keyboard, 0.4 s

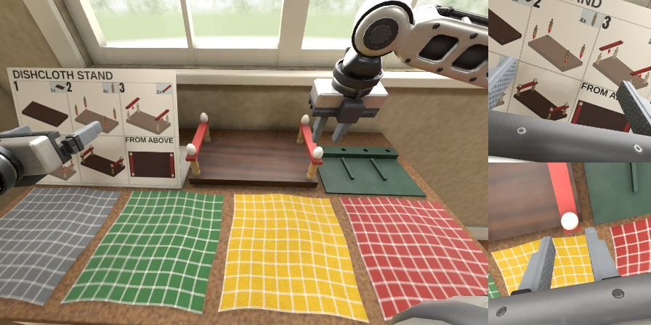R 179 237 348, 1 98 21, 100 0 -4, 34. L -337 190 298, -13 21 97, 99 0 13, 110. Base. Head -18 42. Camera 406, 0 67 74, 100 0 0

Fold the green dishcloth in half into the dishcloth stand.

R> a12 s6 k1 q5 z3 L> d2 f6 s4 k5 e4 j1 x3
